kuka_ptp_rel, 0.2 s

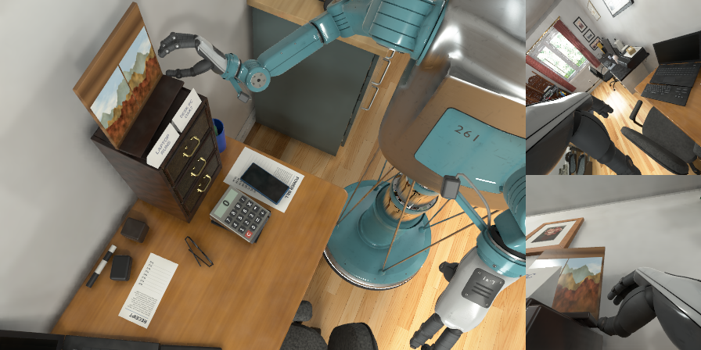R joints -44 22 40 101 75 54 -6, 183 -690 432, 71 -70 -3, -29 -34 90, 35, tips 15 22 125, 21 72 125, 4 72 125. L joints 110 8 -81 90 71 -96 79, 472 -30 602, 0 0 -100, -100 0 0, 96, tips 15 12 123, 21 -106 124, 4 -106 125. Torso joints 474. Camera 633 -221 1222, -35 -17 -92, -45 89 0

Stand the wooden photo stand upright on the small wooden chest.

R: PTP_REL {A1 -1.92, A2 -1.20, A3 0.43, A4 0.83, A5 -0.67, A6 0.67, A7 1.48}
R: GRIP(35.6)
L: PTP_REL {A1 0.04, A2 0.08, A3 0.04, A4 0.23, A5 0.03, A6 -0.08, A7 0.13}
